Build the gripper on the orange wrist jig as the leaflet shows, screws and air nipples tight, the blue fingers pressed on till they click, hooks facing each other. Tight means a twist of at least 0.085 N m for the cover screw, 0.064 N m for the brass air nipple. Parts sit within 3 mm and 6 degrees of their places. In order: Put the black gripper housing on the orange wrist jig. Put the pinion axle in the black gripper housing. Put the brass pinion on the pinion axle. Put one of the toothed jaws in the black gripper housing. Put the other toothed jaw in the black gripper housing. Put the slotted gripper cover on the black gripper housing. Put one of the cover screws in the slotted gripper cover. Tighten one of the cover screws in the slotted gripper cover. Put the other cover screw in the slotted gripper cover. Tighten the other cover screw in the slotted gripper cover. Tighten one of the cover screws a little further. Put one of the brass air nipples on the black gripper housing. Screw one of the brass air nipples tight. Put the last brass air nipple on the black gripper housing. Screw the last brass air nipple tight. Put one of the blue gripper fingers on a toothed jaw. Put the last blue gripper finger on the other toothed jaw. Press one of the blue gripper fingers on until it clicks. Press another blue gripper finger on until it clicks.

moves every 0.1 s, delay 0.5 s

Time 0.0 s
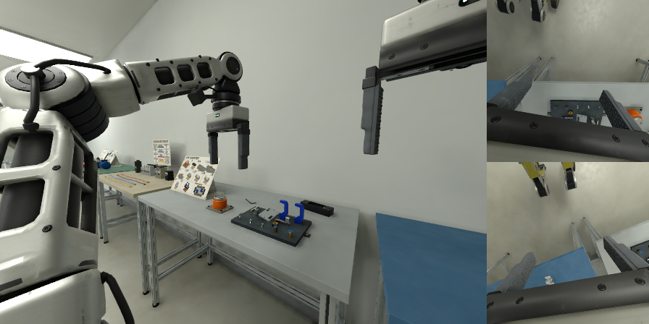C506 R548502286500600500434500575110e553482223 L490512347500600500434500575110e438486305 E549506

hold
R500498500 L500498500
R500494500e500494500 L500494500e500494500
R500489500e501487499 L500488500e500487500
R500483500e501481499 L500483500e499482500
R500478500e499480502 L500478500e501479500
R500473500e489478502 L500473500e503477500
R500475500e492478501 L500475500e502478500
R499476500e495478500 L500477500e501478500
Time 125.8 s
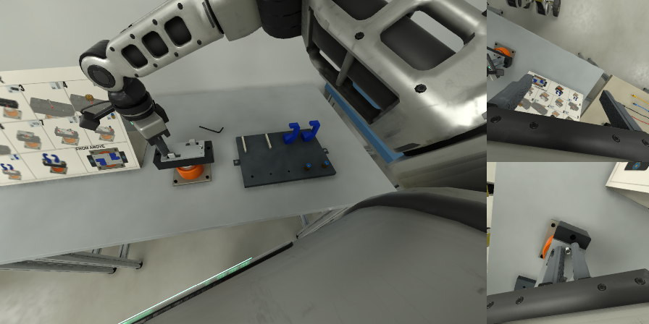C555 R445586320500600500415500552014e513507318 L383493257500600500408500460110e407468196 E477554

R500500500500439500500e502508503
R500500500500439500500
R500500500500439500500e502506502
R500500500500439500500
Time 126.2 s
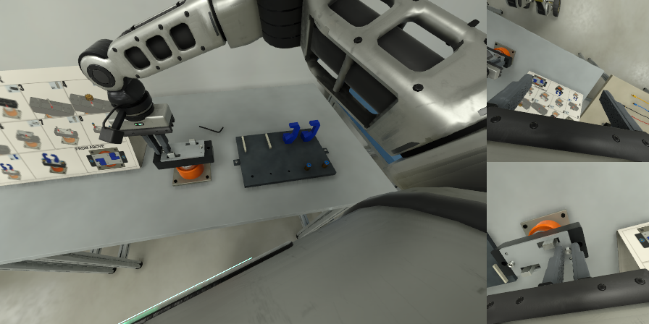C555 R445586320500600500406500466014e515511320 L383493257500600500408500460110e407467196 E477554

R500500500500439500500e500504501
R500500500500439500500
R500500500500439500500
R500501500500439500500e501504501
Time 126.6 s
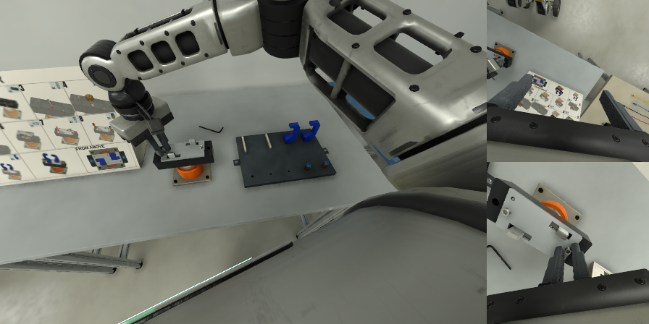C555 R445586320500600500479500402014e516515321 L382493257500600500408500460110e407468196 E477554

R500500500500439500500
R500500500500439500500
R500500500500439500500e501505501
R500500500500439500500
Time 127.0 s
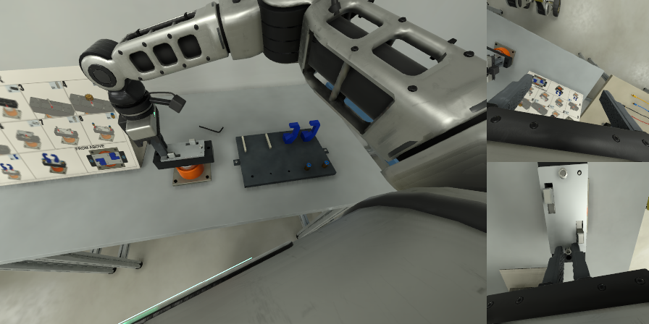C555 R445586320500600500554500416014e516517322 L383493257500600500408500460110e407468196 E477554

R500500500501439500500e502503501
R500500500500439500500
R500500500500439500500e502503501
R500501500500439500500
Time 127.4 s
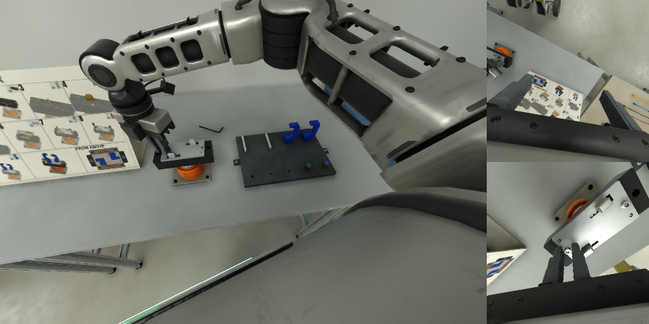C555 R445586320500600500599500489014e517519322 L383493257500600500408500460110e407468196 E477554

R500500500500443500500e500501500
R500500500500464500500
hold
R500499500500498500500
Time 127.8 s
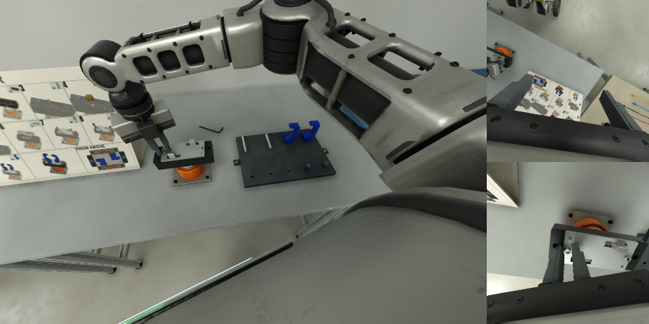C555 R445586320500600500570500571014e517521322 L383493257500600500408500460110e407468196 E477554

R500500500
hold
R500500500499500500486
R500500500
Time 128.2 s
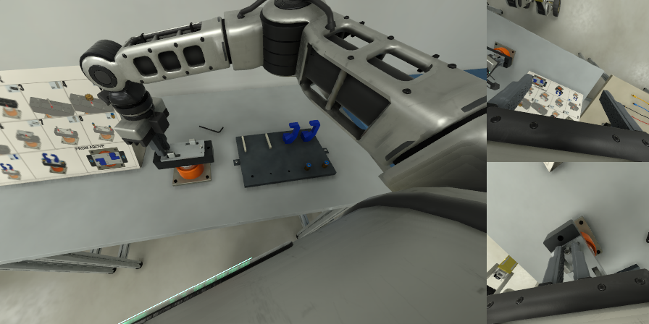C555 R445586320500600500513500599014e517521322 L382493257500600500408500460110e407467196 E477554

hold
hold
R500500500500504500500
R500500500500525500500
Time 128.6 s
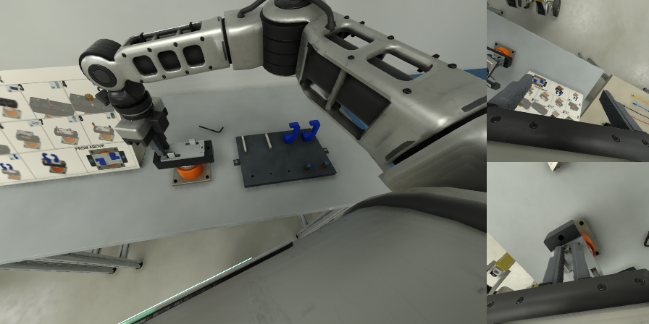C555 R445586320500600500512500599009e517521322 L383493257500600500408500460110e407467196 E477554

R500500500501548500500
R500500500501559500500e499494499
R500500500500560500500
R500500500500561500500
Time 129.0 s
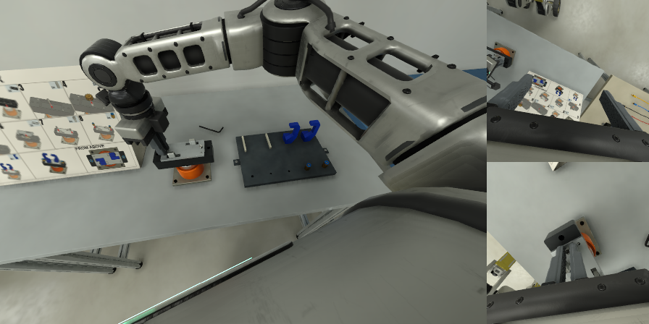C555 R445586320500600500514500599009e517521322 L383493257500600500408500460110e407467196 E477554

R500500500500561500500e499495499
R500500500500561500500
R500500500500561500500
R500500500500561500500e500495499
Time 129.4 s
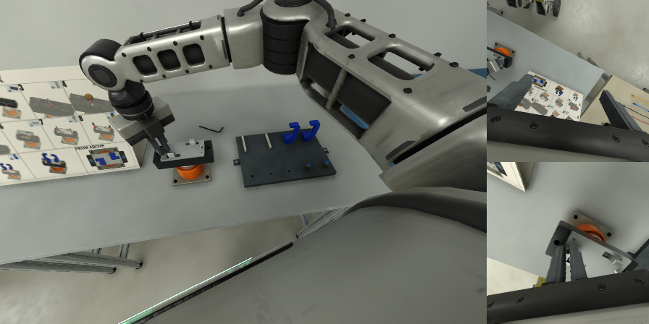C555 R445586320500600500579500561009e517520322 L383493257500600500408500460110e407467196 E477554

R500500500500561500500
R500500500500561500500e497493498
R500500500500561500500
R500500500500561500500e498493498
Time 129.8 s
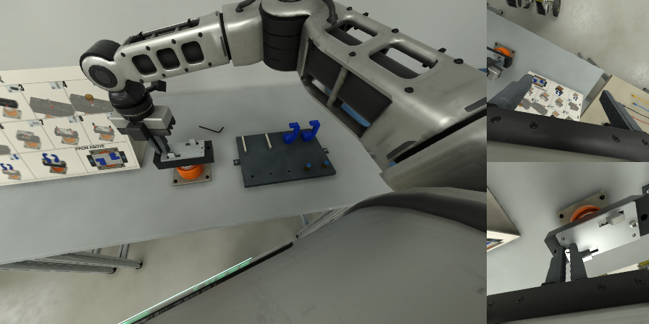C555 R445586320500600500597500476009e517519322 L383493257500600500408500460110e407468196 E477554

R500500500500561500500
R500500500500561500500e498494498
R500500500500561500500
R500500500500561500500e498492497
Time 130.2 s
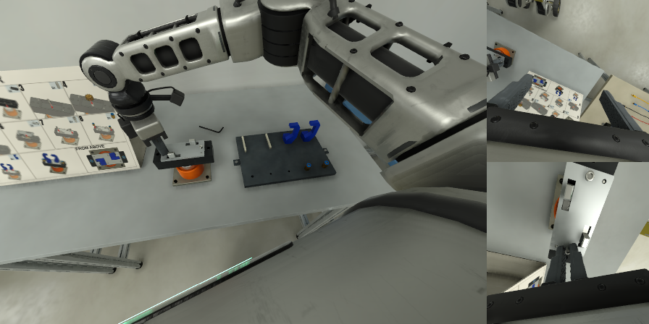C555 R445586320500600500542500409009e516516321 L383493257500600500408500460110e407468196 E477554

R500500500500561500500
R500500500500561500500e498492497
R500500500500561500500
R500500500500561500500e498490496
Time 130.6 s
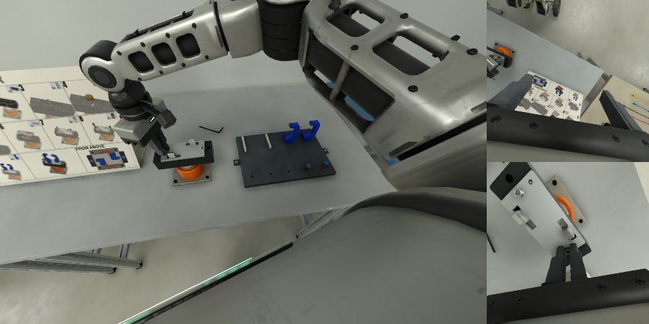C555 R445586320500600500455500411009e515514321 L383493257500600500408500460110e407468196 E477554

R500500500500561500500
R500500500500561500500
R500500500500561500500e497490495
R500500500500561500500
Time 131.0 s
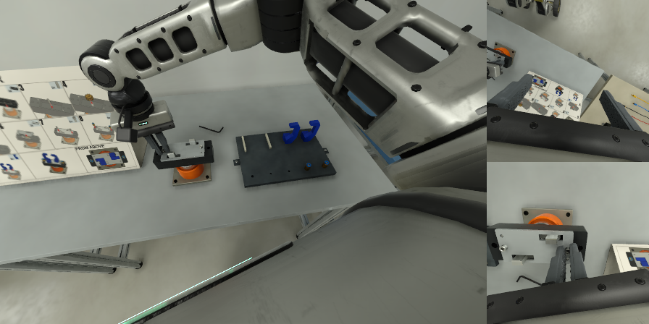C555 R445586320500600500402500479009e514511319 L383493257500600500408500460110e407468196 E477554

R500500500500557500500
R500500500500536500500e496492495
R500500500500514500500
hold
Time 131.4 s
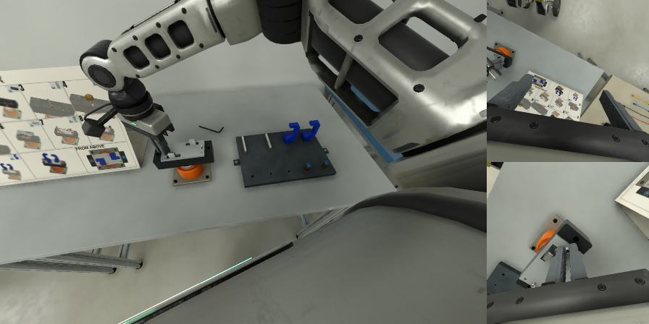C555 R445586320500600500422500563009e513507318 L383493257500600500408500460110e407468196 E477554

hold
R500500500500499500510
R500500500500499500505
R500500500500496500500
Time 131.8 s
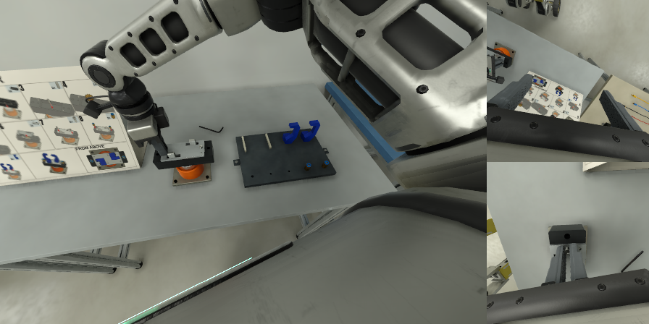C555 R445586320500600500467500594009e512504316 L383493257500600500408500460110e407468196 E477554

R500500500500475500500
R500500500500453500500
R500500500500442500500e504511506
R500500500500439500500
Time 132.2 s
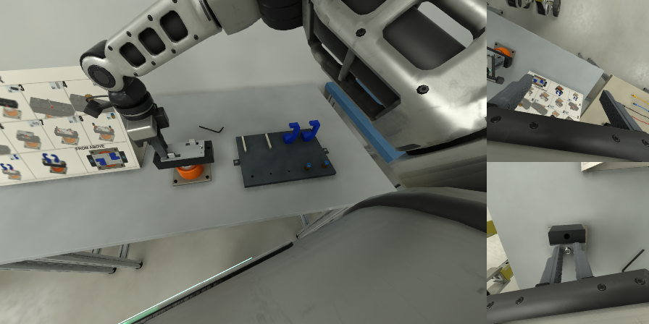C555 R445586320500600500467500594014e512504316 L383493257500600500408500460110e407468196 E477554

R500500500500439500500e503508504
R500500500500439500500
R500500500500439500500e502507503
R500501500500439500500
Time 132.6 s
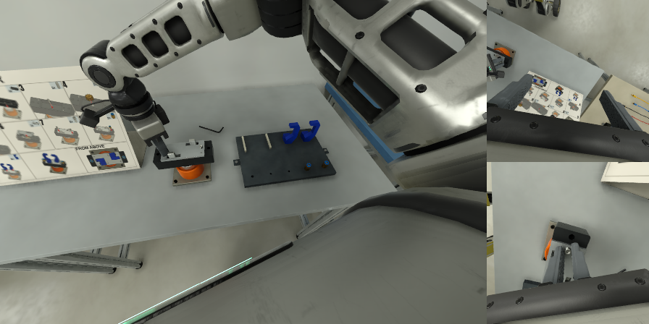C555 R445586320500600500415500552014e513507318 L382493257500600500408500460110e407468196 E477554

R500500500500439500500
R500500500500439500500e502506502
R500500500500439500500
R500500500500439500500
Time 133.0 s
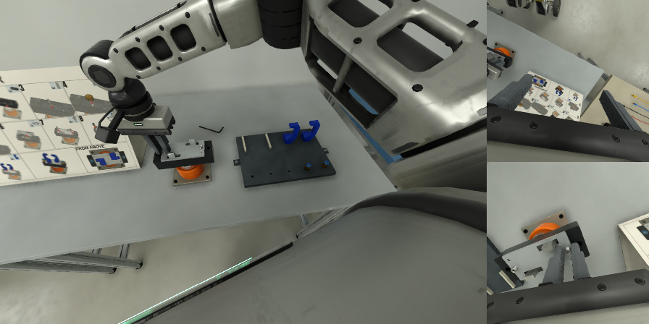C555 R445586320500600500403500477014e515511319 L383493257500600500408500460110e407468196 E477554

R500500500500439500500e501506502
R500500501500439500500
R500500500500439500500e501504501
R500501500500439500500
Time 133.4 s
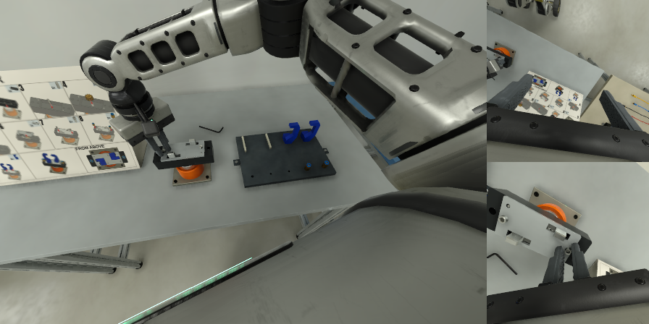C555 R445586320500600500458500409014e515514321 L382493257500600500408500460110e407468196 E477554

R500500500500439500500
R500500500500439500500e501504501
R500500500500439500500
R500500500500439500500
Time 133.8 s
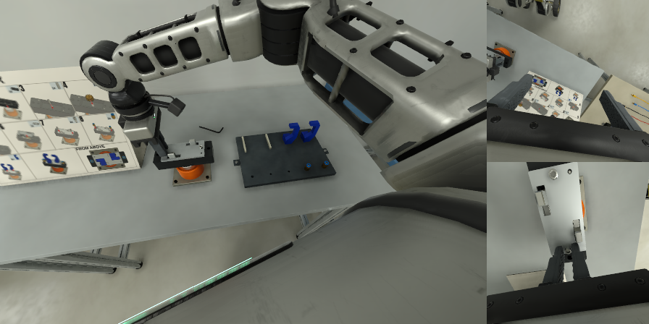C555 R445586320500600500544500410014e516517321 L382493257500600500408500460110e407468196 E477554

R500500500500439500500e502504501
R500500500500439501500
R500500500500439500500e501500500
R500500500500439500500
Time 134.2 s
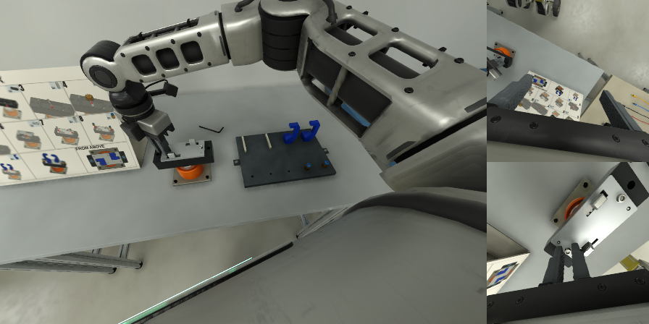C555 R445586320500600500598500478014e516519322 L383493257500600500408500460110e407468196 E477554

R499500500500439500500
R500500500500443500500e502504501
R500500500500464500500
R500500500500487500500
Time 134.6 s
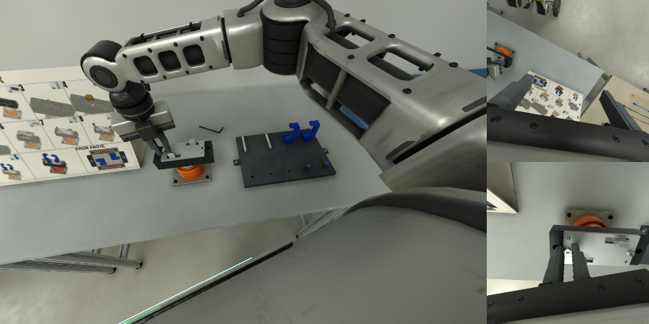C555 R446586320500600500578500563014e517521322 L382493257500600500408500460110e407468196 E477554

R500501500500498500500
R500500500
R500500500500500500487
hold
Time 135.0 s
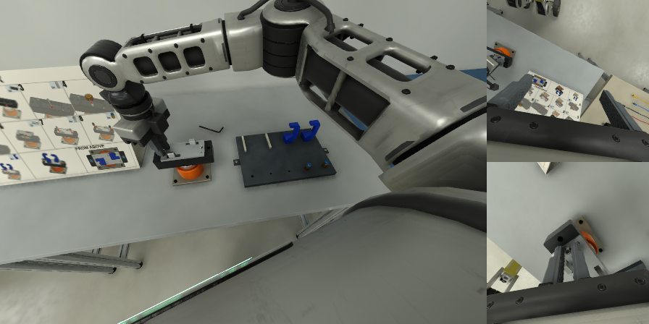C555 R445586320500600500514500599014e517522323 L383493257500600500408500460110e407468196 E477554

hold
hold
R500500500500504500500
R500500500500525500500
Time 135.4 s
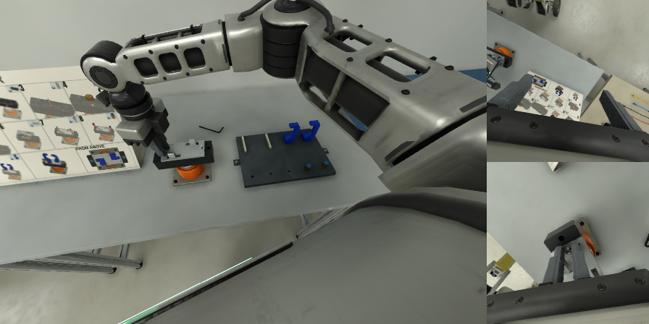C555 R445586320500600500512500599009e517522323 L383493257500600500408500460110e407468196 E477554

R500500500500548500500e501497500
R500500500500559500500
R500500500500560500500e500494499
R500500500500561500500
R500500500500561500500e499495499
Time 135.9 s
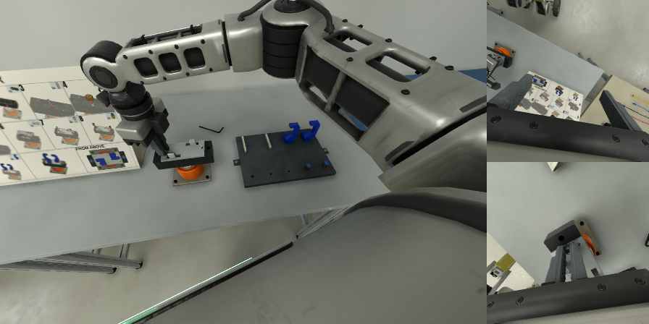C555 R445586320500600500527500596009e517522323 L383493257500600500408500460110e407468196 E477554

R500500500500561500500
R500500500500561500500e500494499
R500500500500561500500
R500500500500561500500
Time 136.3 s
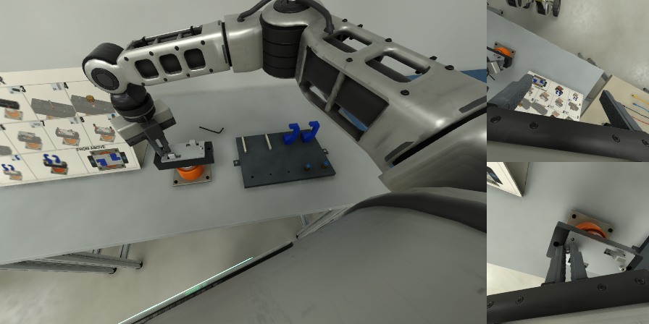C555 R445586320500600500586500552009e517520322 L382493257500600500408500460110e407468196 E477554

R500500500500561500500e498493498
R500500500500561500500
R500500500500561500500
R500500500500561500500e497494498
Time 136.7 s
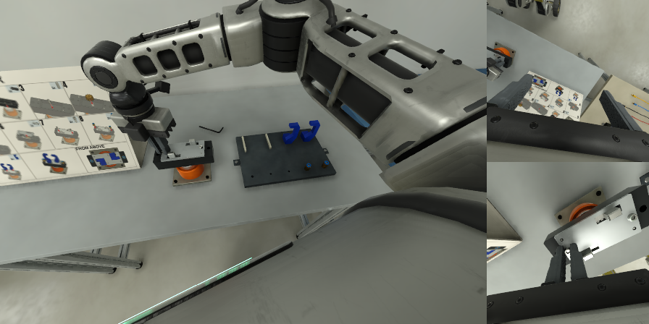C555 R445586320500600500594500465009e517519322 L383493257500600500408500460110e407468196 E477554

R500500500500561500500
R500500500500561500500
R500500500500561500500e498494498
R500500500500561500500
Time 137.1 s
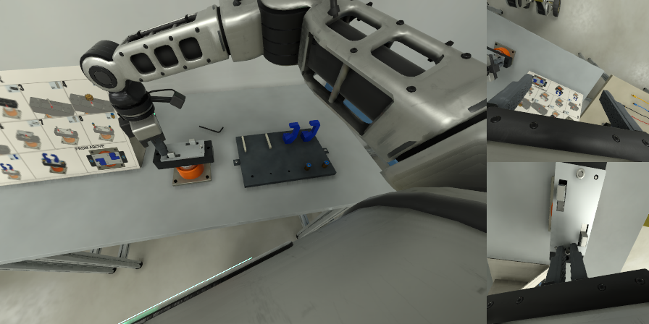C555 R445586320500600500531500405009e516516321 L382493257500600500408500460110e407468196 E477554

R500500500500561500500e498491497
R500500500500561500500
R500500500500561500500e497491496
R500500500500561500500
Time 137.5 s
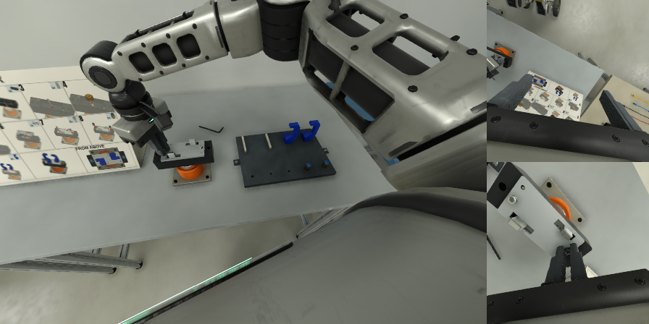C555 R445586320500600500446500416009e515514321 L383493257500600500408500460110e407467196 E477554

R500500500500561500500e497490495
R500500500500561500500
R500500500500561500500e497490495
R500500500500557500500
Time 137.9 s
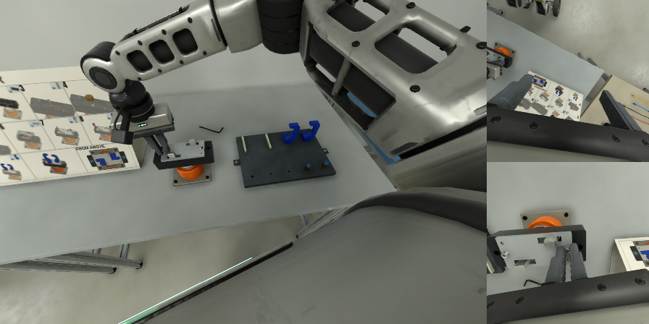C555 R445587320500600500400500490009e514511319 L383493257500600500408500460110e407468196 E477554

R500500500500536500500
R500500500500514500500
hold
hold
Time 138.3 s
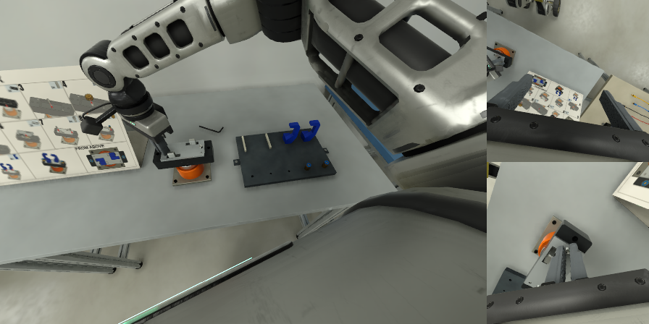C555 R445586320500600500430500571009e513506317 L383493257500600500408500460110e407467196 E477554

R500500500500499500510
R500500500500499500505
R500500500500500500500
hold
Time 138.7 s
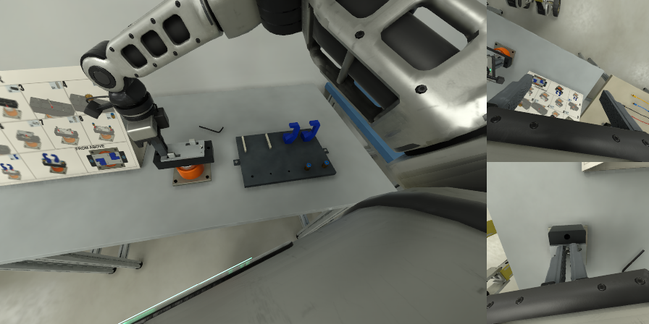C555 R445586320500600500467500594009e513505317 L383493257500600500408500460110e407468196 E477554

R500500500500496500500
R500500500500475500500e501501501
R500500500500453500500
R500500500500442500500
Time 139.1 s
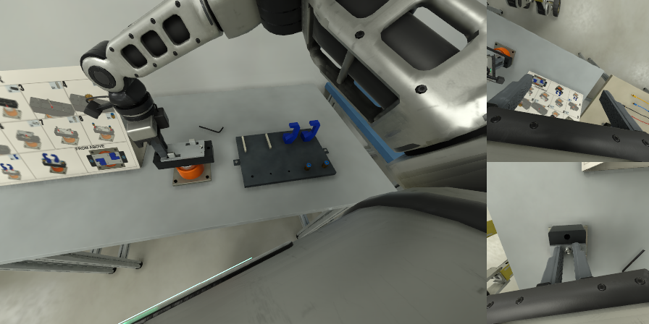C555 R445586320500600500466500594014e513505317 L383493257500600500408500460110e407468196 E477554

R501500500500439500500e504509505
R500500500500439500500
R500500500500439500500
R500500500500439500500e502508503
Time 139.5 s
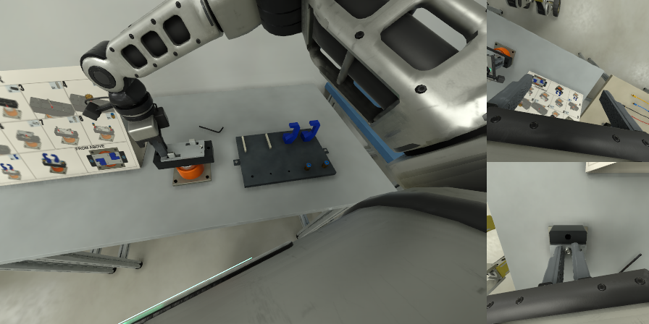C555 R445587320500600500445500583014e513506317 L383493257500600500408500460110e407468196 E477554

R500500500500439500500
R500500500500439500500e501506502
R500501500500439500500
R500500500500439500500
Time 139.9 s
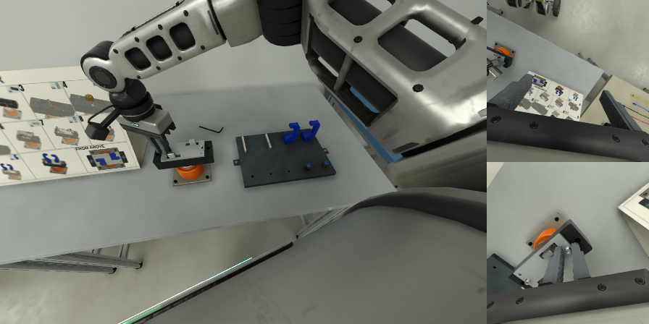C555 R445586320500600500401500510014e515511320 L382493257500600500408500460110e407468196 E477554

R500500500500439500500e502506502
R500500500500439500500
R500500500500439500500e500504501
R500500500500439500500
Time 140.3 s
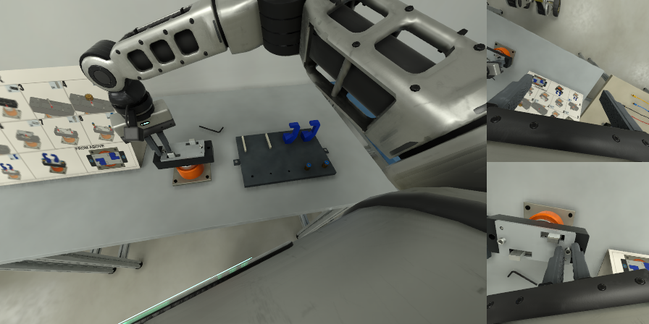C555 R445586320500600500438500421014e515514321 L383493257500600500408500460110e407467196 E477554

R500500501500439500500
R500500500500439500500e501504501
R500500500500439500500
R500500500500439500500
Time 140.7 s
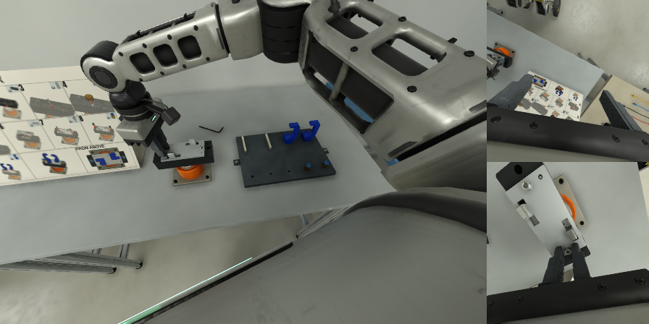C555 R445586320500600500523500403014e516517321 L383493257500600500408500460110e407468196 E477554

R500501500500439500500e502505501
R500500500500439500500
R500500500500439500500e500501500
R500500500500439501500
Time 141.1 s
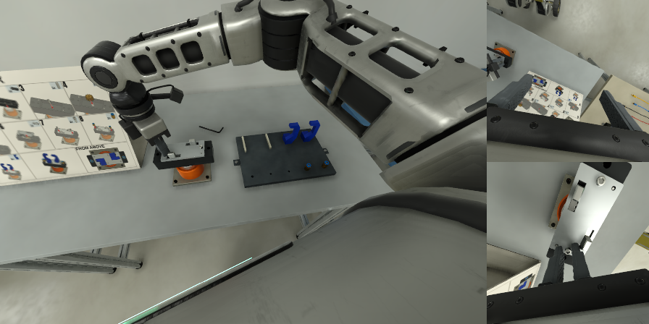C555 R445586320500600500590500457014e516519322 L383493257500600500408500460110e407468196 E477554

R500500500500439501500
R500500500500439500500e499502500
R500500500500443500500
R500500500500464500500
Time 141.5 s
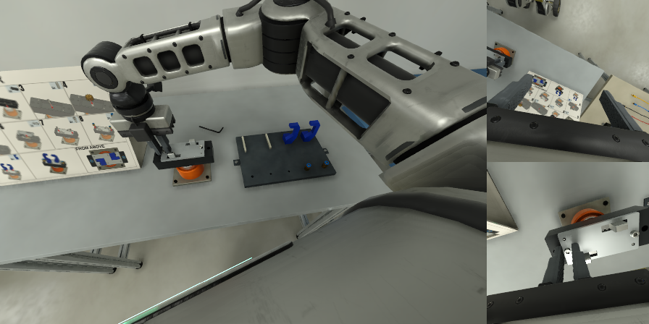C555 R446586320500600500590500544014e517521322 L382493257500600500408500460110e407468196 E477554

R500500500500486500500
hold
hold
R500500500500501500486
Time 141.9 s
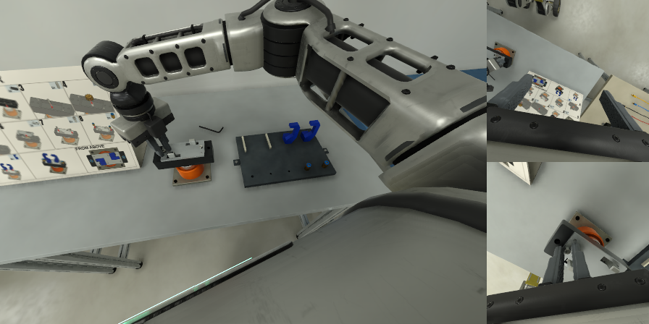C555 R445586320500600500533500594014e517522322 L383493257500600500408500460110e407468196 E477554

hold
hold
R500500500
R500500500500504500500
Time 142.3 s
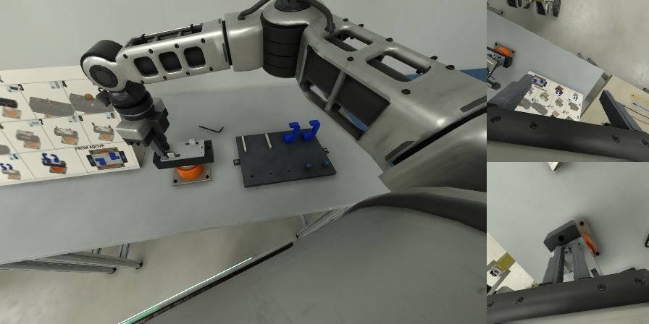C555 R445586320500600500512500599014e517522323 L383493257500600500408500460110e407467196 E477554

R500500500500525500500
R500500500500547500500e501497500
R500500500500558500500
R500500500500561500500e498494499
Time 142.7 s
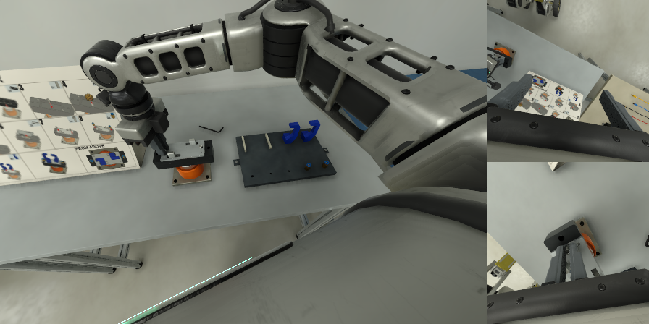C555 R445586320500600500513500599009e517522323 L383493257500600500408500460110e407467196 E477554

R500500500500561500500
R500500500500561500500
R500500500500561500500e498496499
R500500500500561500500
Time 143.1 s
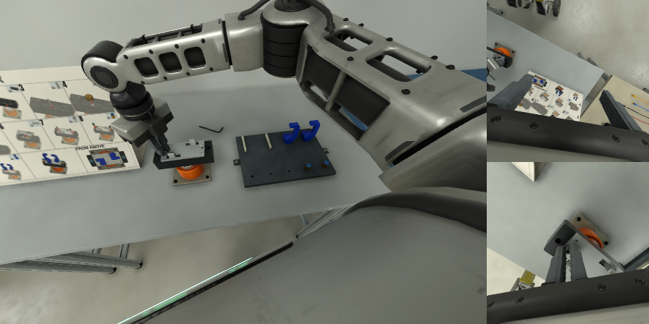C555 R445587320500600500564500577009e517522323 L383493257500600500408500460110e407468196 E477554

R500500500500561500500e497493498
R500500500500561499500
R500500500500561500500
R500500500500561500500e499495499
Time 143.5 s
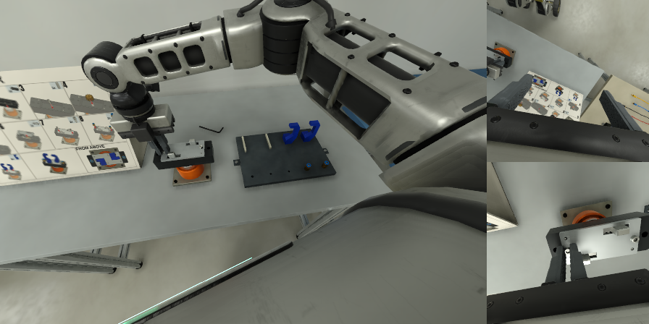C555 R445587320500600500600500498009e517520322 L382493257500600500408500460110e407468196 E477554

R500500500500561500500
R500500500500561500500e498493498
R500500500500561500500
R500500500500561500500e499493498
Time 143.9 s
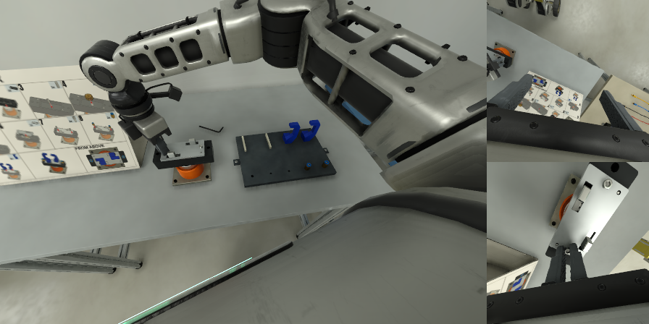C555 R445586320500600500561500421009e516518322 L383493257500600500408500460110e407467196 E477554

R500500500500561500500
R500500500500561500500e499494498
R500500500500561500500
R500500500500561500500e498492497
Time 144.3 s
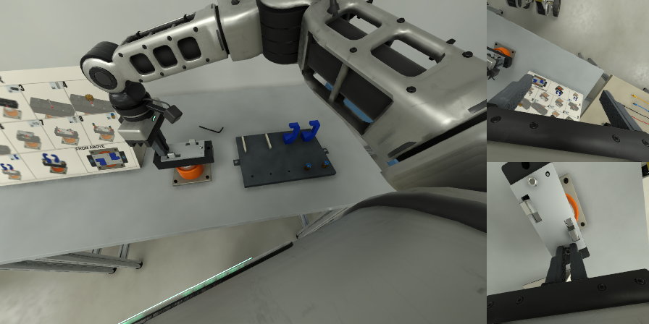C555 R445587320500600500466500406009e516515321 L382493257500600500408500460110e407468196 E477554

R500500500500561500500
R500500500500561500500e497490496
R500500500500561500500
R500500500500561500500e497489495
